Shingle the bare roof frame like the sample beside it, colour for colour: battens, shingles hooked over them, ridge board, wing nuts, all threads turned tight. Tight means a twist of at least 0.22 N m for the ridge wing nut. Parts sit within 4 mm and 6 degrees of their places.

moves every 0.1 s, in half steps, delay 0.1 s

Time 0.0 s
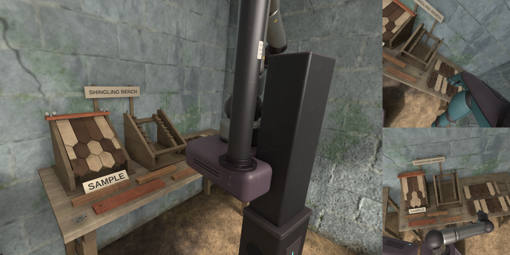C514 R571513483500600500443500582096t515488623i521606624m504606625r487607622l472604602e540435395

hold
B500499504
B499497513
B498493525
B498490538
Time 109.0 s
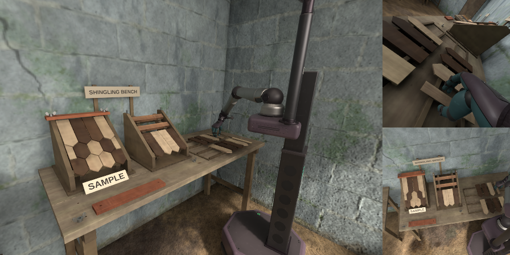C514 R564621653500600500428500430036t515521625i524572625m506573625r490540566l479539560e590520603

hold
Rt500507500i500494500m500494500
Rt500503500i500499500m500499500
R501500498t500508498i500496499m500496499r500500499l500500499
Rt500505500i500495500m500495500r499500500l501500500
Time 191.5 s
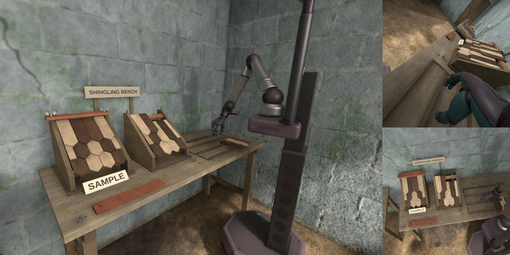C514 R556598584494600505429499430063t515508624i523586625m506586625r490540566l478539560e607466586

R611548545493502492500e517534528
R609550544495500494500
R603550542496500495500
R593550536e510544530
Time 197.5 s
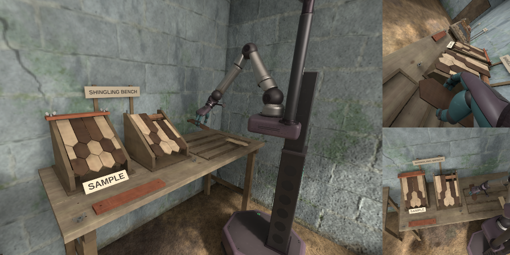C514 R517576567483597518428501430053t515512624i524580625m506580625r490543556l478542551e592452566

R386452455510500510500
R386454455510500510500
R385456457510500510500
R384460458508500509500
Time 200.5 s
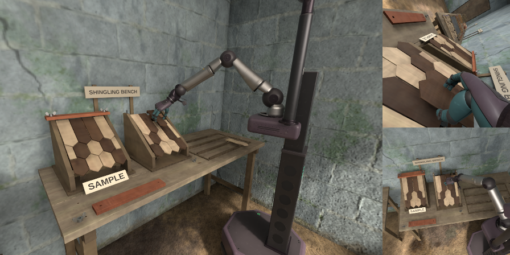C514 R448566552470590531428500430053t515512624i524580625m506580625r490543556l478542551e553469542

R497518508
R500512503498500499500
R504506498t501514498i500493499m499493499
R508504496t500505500i500498500m500498500
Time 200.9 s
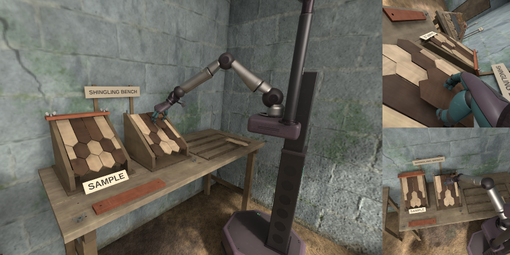C514 R447569553471591530428500431053t515512624i524580625m506580625r490543556l478542551e552471543

Rt500499500i500501500m500501500
Rt500497500i500503500m500503500
Rt500496500i500505500m500505500
hold
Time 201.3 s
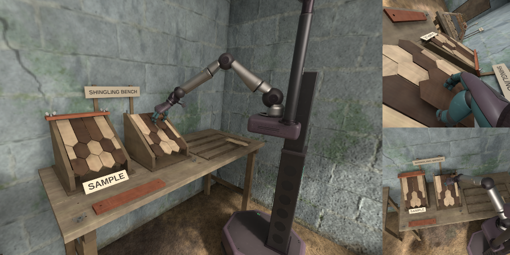C514 R448570552471591530428500431057t514510624i524582625m506582625r490543556l478542551e552472543

Rr500498503l500499503
Rt501499500r500498506
R503496500t501500500r500498506l501498506
R508488496r500500503
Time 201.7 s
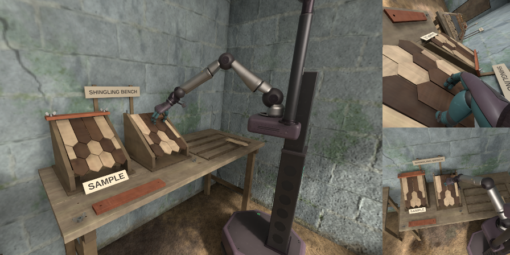C514 R448570552471591530428500430064t514507624i524586625m506586626r490541559l478541553e552472543

R516480492r500500502l500500503e513484500
R535478493r500500502l500500502e524472508
R555482503l500500502e537464520
R584494518498500499500r500500502
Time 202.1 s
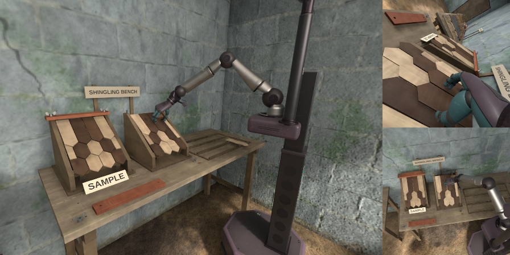C514 R451567551471591530428500431063t515508624i524586625m506586626r490540563l478540558e556467544

R606506532497500498500r500500502
R620516540495500496500
R625520543494500495500
R624524545493500492500e569480564
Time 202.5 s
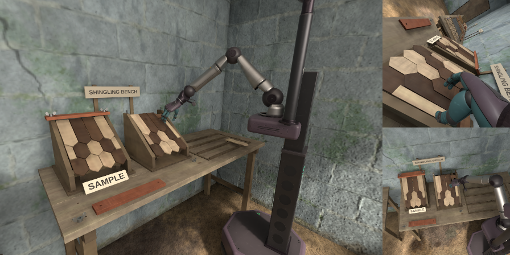C514 R467568556472592529428500431063t515508624i524586625m506586626r490540565l478539559e565461552

R623526546493500492500
R623528546492500491500
R621530548492500491500
R620530547492500491500
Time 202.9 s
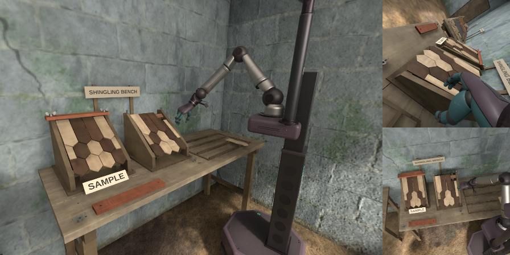C514 R489573564476594525428500431063t515508624i524586625m506586626r490540566l478539559e578458563

R620532547492500491500e558500543
R620534547492500491500e557502540
R620534550492500491500
R619534548492500491500
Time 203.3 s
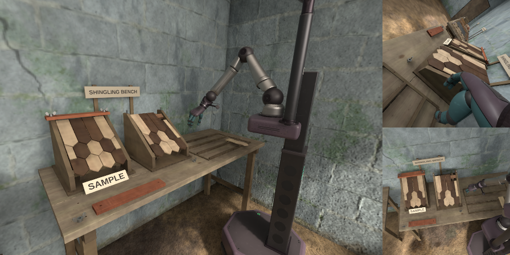C514 R511579572481596520428500431063t515508624i524586625m506586626r490540566l478539559e589457571

R619536548492500491500
R619538548492500491500
R617538550492500491500e542514534
R619538548492500491500
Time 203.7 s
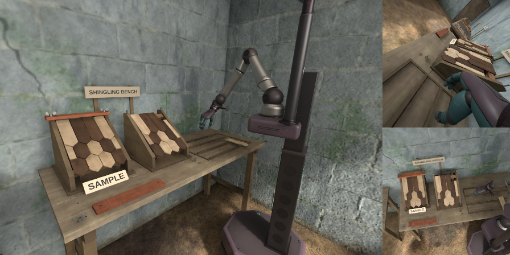C514 R532586581486598515428500431063t515508624i524586625m506586626r490540566l478539559e597458576

R617538547492500491500
R616538549492500491500
R616540549492500491500e535528533
R616542549492500491500e535532536
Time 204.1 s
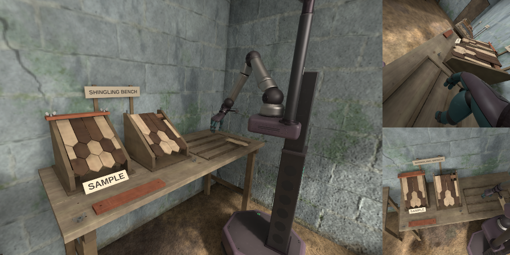C514 R554593590491599509428500431063t515508624i524586625m506586626r490540566l478539559e604462582

R616542549492500491500e535536536
R616542549493500492500e533538537
R614544548493500492500
R614548548495500494500e514546535
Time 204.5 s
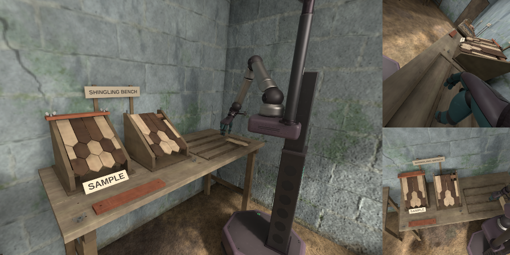C514 R575600599495600504428499431063t515508624i524586625m506586626r490540566l478539559e611468589

R611550545495500494500
R605552543496500495500
R596552539e512558534
R570546527e502550527
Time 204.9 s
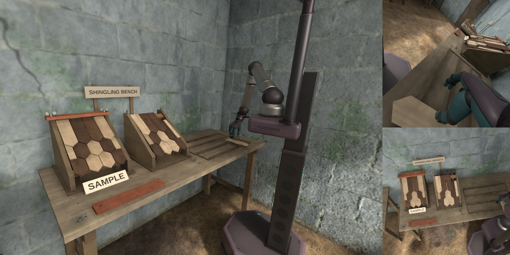C514 R595610607499600500428499431063t515508624i524586625m506586626r490540566l478539559e615477595

R542536517e500538520
R520520507e502520511
Re502508504
hold
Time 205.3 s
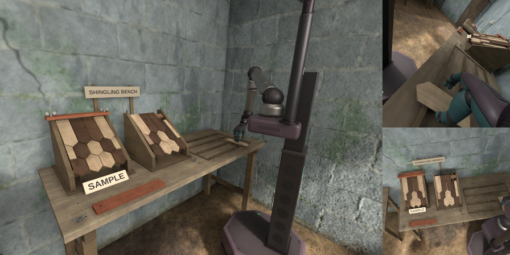C514 R605617611499600500428499431063t515508624i524586625m506586626r490540566l478539559e616485599

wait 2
R500498497
hold
R498498496
hold
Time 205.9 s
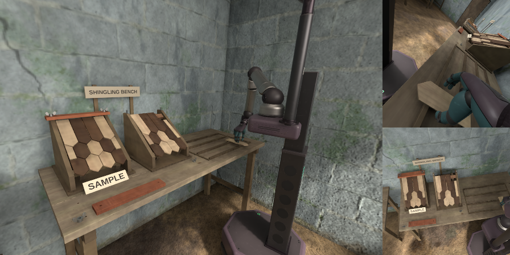C514 R605617611500600500428500431063t515508624i524586625m506586626r490540566l478539559e616485599

hold
hold
R500502497
R500508497
R500514500
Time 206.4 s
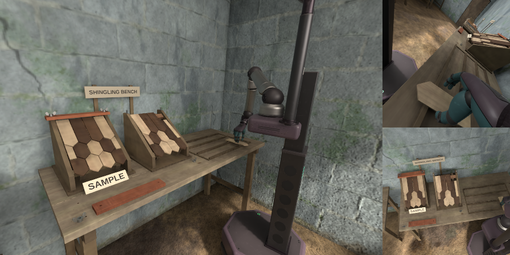C514 R604617611500600500428500431063t515508624i524586625m506586626r490540566l478539559e616485600

R500520500
R500518500
R501514498
R500506500
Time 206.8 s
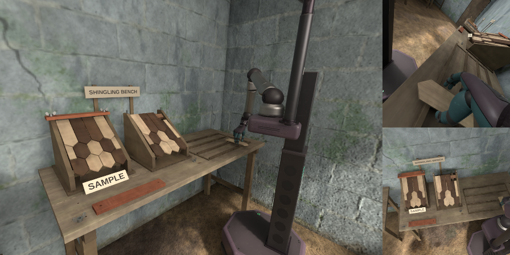C514 R604621611500600500428500431063t515508624i524586625m506586626r490540566l478539559e615488601

hold
hold
Rt500505500i500495500m500495500
hold
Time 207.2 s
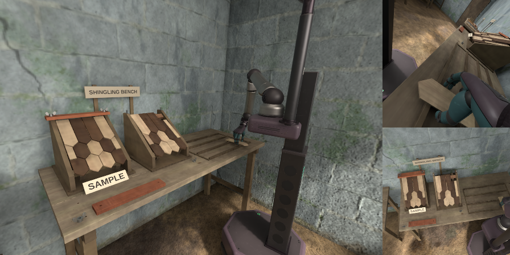C514 R604621612500600500428500431063t515508624i524586625m506586626r490540566l478539559e615488601

R502500497t500505500i500495500m500495500
Rt500499500i500495500m500495500
Rt500503500i500498500m500498499
R500500497t501511500i500496500m500496499r500500498l501500499
Rt501519498i499495499m500494498r500500497l501500497
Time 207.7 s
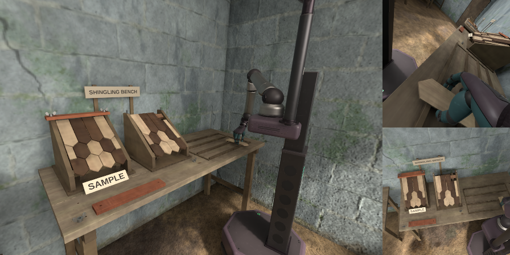C514 R604621612500600500428500431056t515509624i524580625m506580626r490540566l478539559e616489601

Rt501519498i499493500m500493499
Rt501519497i499491499m500491498r500500497
R501500498r500500497l501500498
Rl501501498
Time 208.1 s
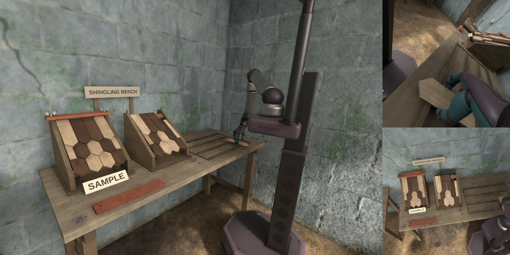C514 R604621611500600500428500431053t515513624i524581625m506581625r490540562l479540556e615489601

Rr500500497l500501498
R501496498
R501488498r500501497l500500498
R498474496
